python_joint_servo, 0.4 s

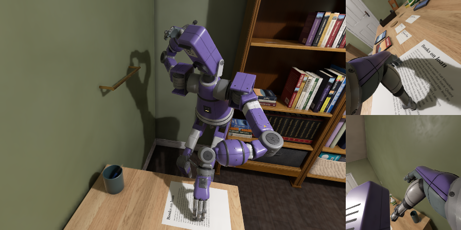R joints 112 132 24 131 133 -69 106, 172 -176 618, 74 58 -34, 67 -65 37, 96, tips 15 -12 123, 21 106 124, 4 106 125, -13 107 122. L joints 95 43 -80 100 32 -78 83, 587 180 15, 0 0 -100, -94 -34 0, 96, tips 15 20 119, 21 -113 120, 4 -114 121, -13 -114 118. Torso joints 327. Camera 1082 309 752, -76 -41 -51, -50 87 4
right.servo_j([1.956, 2.302, 0.414, 2.293, 2.314, -1.198, 1.847])
right.gripper.move(0.096)
right.move_thumb(0.015, -0.012, 0.123)
right.move_index(0.021, 0.106, 0.124)
right.move_middle(0.004, 0.106, 0.125)
right.move_ring(-0.013, 0.107, 0.122)
left.servo_j([1.656, 0.742, -1.390, 1.747, 0.551, -1.359, 1.442])
left.gripper.move(0.096)
left.move_thumb(0.015, 0.020, 0.119)
left.move_index(0.021, -0.113, 0.120)
left.move_middle(0.004, -0.114, 0.121)
left.move_ring(-0.013, -0.114, 0.118)
torso.move(0.327)

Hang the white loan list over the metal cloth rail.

right.servo_j([1.954, 2.303, 0.414, 2.292, 2.314, -1.197, 1.847])
left.servo_j([1.651, 0.738, -1.403, 1.731, 0.541, -1.340, 1.450])
left.move_thumb(0.015, 0.019, 0.119)
